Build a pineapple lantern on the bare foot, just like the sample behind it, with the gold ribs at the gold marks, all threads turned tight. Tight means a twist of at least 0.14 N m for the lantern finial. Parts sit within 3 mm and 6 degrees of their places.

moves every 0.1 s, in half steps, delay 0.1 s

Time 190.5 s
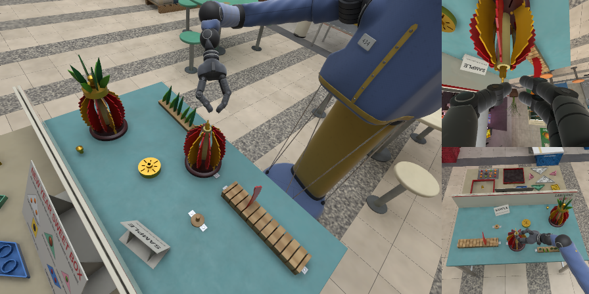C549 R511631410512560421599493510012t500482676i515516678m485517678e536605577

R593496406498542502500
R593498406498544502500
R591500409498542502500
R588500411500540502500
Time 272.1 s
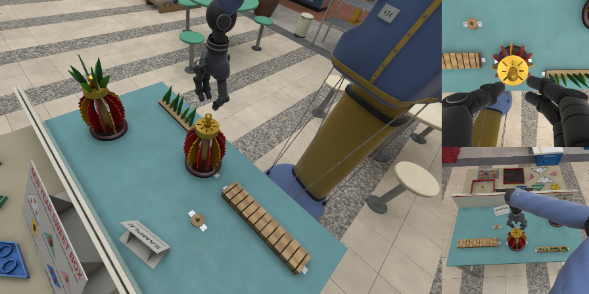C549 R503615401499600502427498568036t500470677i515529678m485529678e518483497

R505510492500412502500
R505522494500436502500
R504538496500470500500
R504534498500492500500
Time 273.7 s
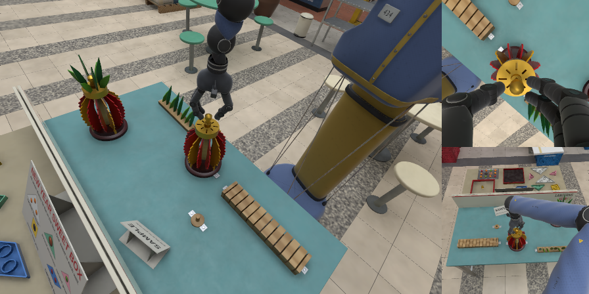C549 R504630399497600501400497509036t500470677i515529678m485529678e517486492

R504502498
hold
hold
hold
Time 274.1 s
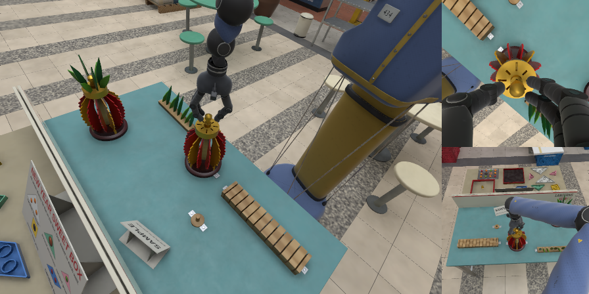C549 R504631399497600501400497509036t500470677i515529678m485529678e517487491

hold
Rt500505500i500496501m500494500
hold
R502498500t500505500i500495500m500494500
Rt500505500i500494500m500494500
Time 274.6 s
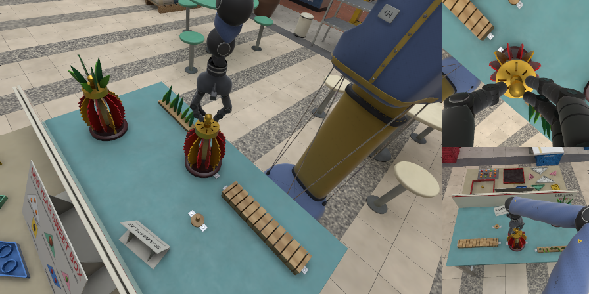C549 R503631399497600501400497509028t500475677i515526679m485524678e517487491

Rt500505500i500494500m500494500
Rt500505500i500494500m500494500
Rt500501500i500494500m500494500
Rt500502499i500498499m500498499
Rt500509496i500494497m500493497
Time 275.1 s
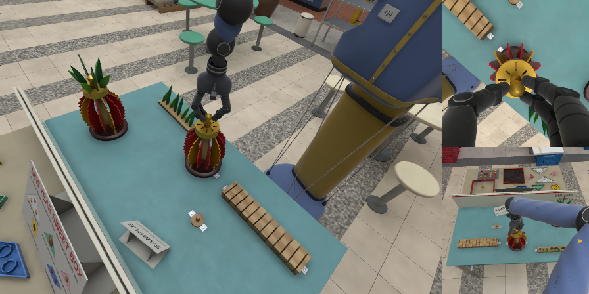C549 R503631399497600501400497509018t500478677i515519679m485518679e517487492

Rt500517493i500489495m500488495
Rt500522491i500484494m500485494
Rm500485494
hold
R502498498t500519492
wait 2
R502498498500526500500
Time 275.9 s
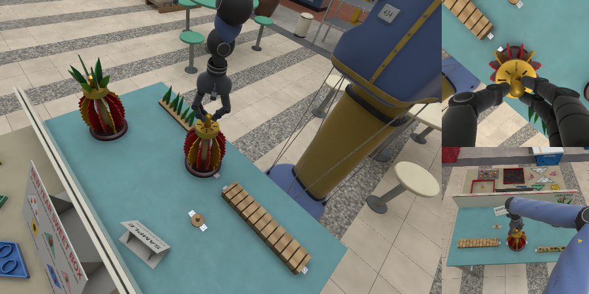C549 R503631399497600501400497509015t500480676i515518678m485517678e517487491

R502498496500554500500
R500498496500578500500
R500498496500594500500
R500498496502602500500e490538503
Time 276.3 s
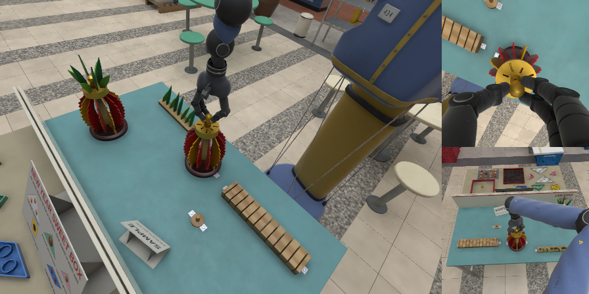C549 R503631399498600502414497550015t500480676i515518678m485517678e516491492

R500498496502602500500
R498498496502602502500
R498498498500602502500
R498498498500602500500e493534511
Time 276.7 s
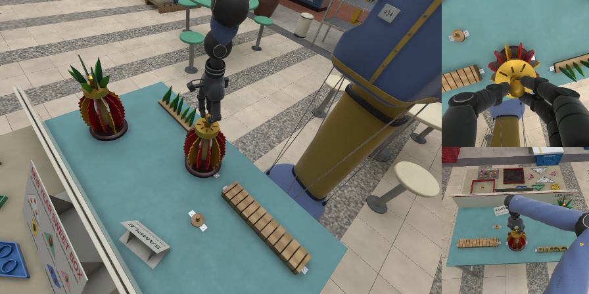C549 R503631399500600503480497598015t500480676i515518678m485517678e513501495

R498496500500602500500
R498496500502604500500
R498496500502602500500
R500496502500602500500
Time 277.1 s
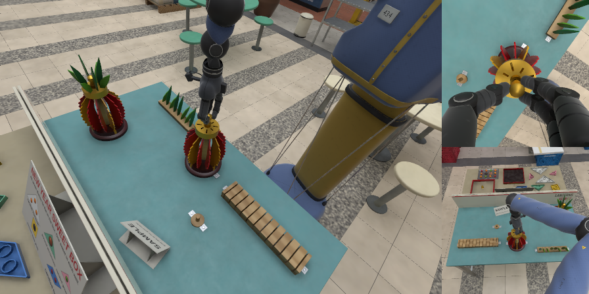C549 R503631399503600503553496585015t500481676i515518678m485517678e512508498

R500496502500602502500e494534517
R500496502500602500500
R500496502500602500500
R502496502500600500500e496532518
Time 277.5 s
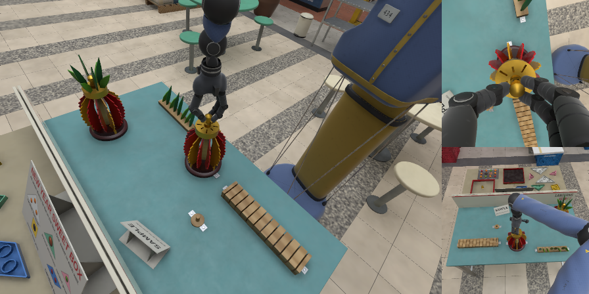C549 R502631399504600500596496526015t500481676i515518678m485517678e510515502

R502496502502600500500
R502496502502598500500
R504496500500596500500e499524512
R504496500500598500500
